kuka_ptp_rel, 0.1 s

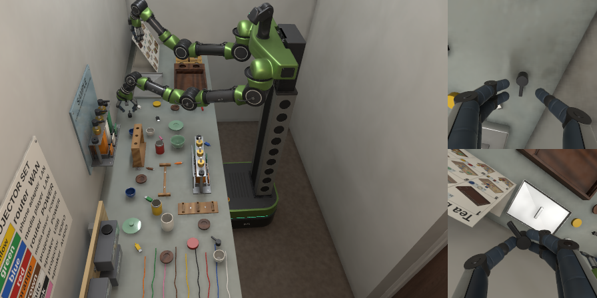R joints 20 73 63 -21 -100 -157, 723 -498 313, 0 0 -100, -60 80 0, 14, tips 0 -16 145, 12 15 145, -12 15 146. L joints -25 62 41 -14 -68 -143, 774 -90 56, -4 -15 -99, 99 14 -6, 42, tips 0 30 146, 12 -29 146, -12 -29 147. Torso joints 500. Base. Camera 455 1545 1288, -13 -71 -69, -99 11 7

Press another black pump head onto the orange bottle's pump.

R: GRIP(0.0)
L: PTP_REL {A1 0.01, A2 -0.18, A3 0.42, A4 0.03, A5 -0.23, A6 -0.07}
L: GRIP(41.5)
